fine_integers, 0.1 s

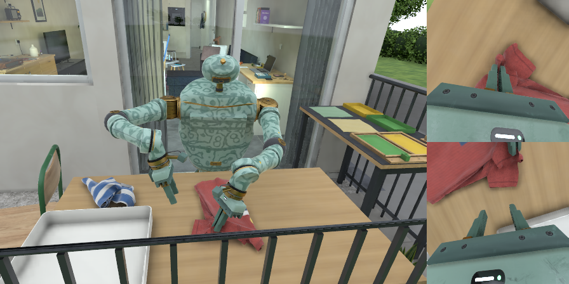R 629 -175 906, 8 33 -94, 100 -1 8, 50. L 705 -30 840, 19 -39 -90, -91 -42 -1, 5. Base. Camera 1360 -95 1461, -90 6 -43, 4 100 4
62865,-17507,90573,-20659,-20750,-4446,5006,70540,-2963,83960,23984,-15417,5597,508,0,0,0

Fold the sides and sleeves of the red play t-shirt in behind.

62867,-17496,90561,-20663,-20750,-4441,5006,70237,-1599,86463,23647,-16071,5117,333,-10,-9,-1
